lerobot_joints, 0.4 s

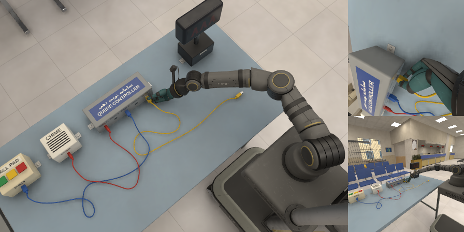R joints 25 92 76 71 115 -30 -33, 639 264 39, 45 89 -8, 1 -10 -100, 0, tips 13 32 103, 13 50 105, 6 37 53. Torso joints 532. Base. Camera 189 505 1183, 27 -22 -94, -64 -77 0
{"j1.pos": 25.0, "j2.pos": 92.3, "j3.pos": 75.6, "j4.pos": 71.0, "j5.pos": 114.8, "j6.pos": -30.2, "j7.pos": -33.3, "grip.pos": 0, "thumb_x.pos": 12.6, "thumb_y.pos": 31.7, "thumb_z.pos": 103.2, "index_x.pos": 13.0, "index_y.pos": 50.3, "index_z.pos": 105.4, "middle_x.pos": 5.9, "middle_y.pos": 37.4, "middle_z.pos": 53.5, "t1.pos": 531.7, "forward.pos": 0.0, "left.pos": 0.0, "turn_left.pos": 0.0}

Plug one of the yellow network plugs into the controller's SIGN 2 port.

{"j1.pos": 23.7, "j2.pos": 93.1, "j3.pos": 76.7, "j4.pos": 68.1, "j5.pos": 115.3, "j6.pos": -31.0, "j7.pos": -35.0, "grip.pos": 1, "thumb_x.pos": 18.8, "thumb_y.pos": 62.5, "thumb_z.pos": 86.3, "index_x.pos": 20.5, "index_y.pos": 16.3, "index_z.pos": 84.4, "middle_x.pos": 5.8, "middle_y.pos": 37.4, "middle_z.pos": 53.3, "t1.pos": 531.9, "forward.pos": 0.1, "left.pos": -0.2, "turn_left.pos": 0.0}
